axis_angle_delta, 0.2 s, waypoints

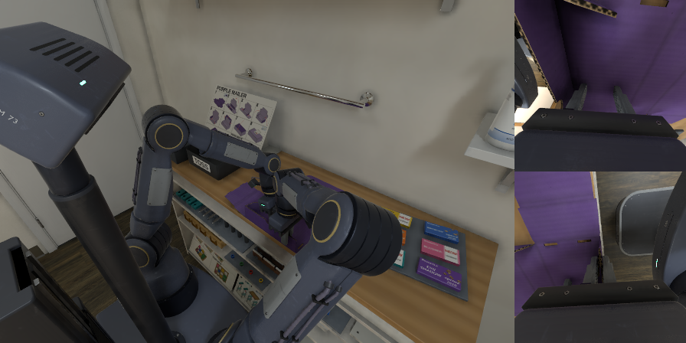R 378 -44 812, 1 1 -100, -100 1 -1, 9. L 429 16 797, 0 -31 -95, 100 -1 1, 50. Base. Camera -38 -356 1433, 57 59 -58, 70 -71 -3

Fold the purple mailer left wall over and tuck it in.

right position: 0.0 -0.5 1.3; rotation: -0.64 0.76 0.07 0.9; gripper: 3.8
left position: -0.1 0.1 -1.2; rotation: 0.94 0.01 0.33 0.3; gripper: 5.0
base: 0.0 0.0 0.0
